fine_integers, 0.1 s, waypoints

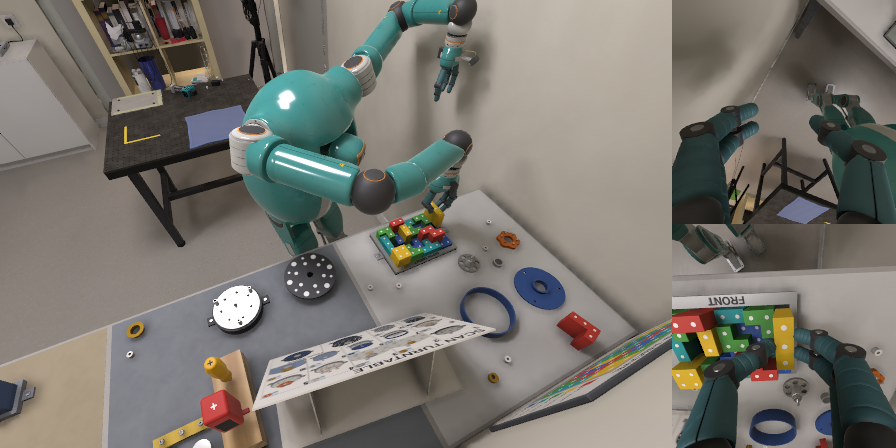R 431 88 96, 0 1 -100, 49 87 1, 16, tips 0 -16 146, 12 17 146, -12 17 146. L 262 415 285, 0 0 -100, -1 -100 0, 56, tips 0 37 146, 12 -36 146, -12 -36 147. Base. Camera 567 -609 787, -39 51 -76, 81 59 -2
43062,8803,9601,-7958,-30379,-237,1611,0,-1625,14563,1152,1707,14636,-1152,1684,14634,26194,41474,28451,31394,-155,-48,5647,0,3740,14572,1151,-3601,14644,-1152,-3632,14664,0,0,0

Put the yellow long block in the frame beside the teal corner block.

43056,8827,8884,-8095,-30320,-54,120,0,-106,13855,1152,538,14244,-1151,419,14157,26310,41447,28363,31413,-170,-41,5703,0,3768,14575,1151,-3660,14644,-1152,-3639,14664,-16,-33,-3
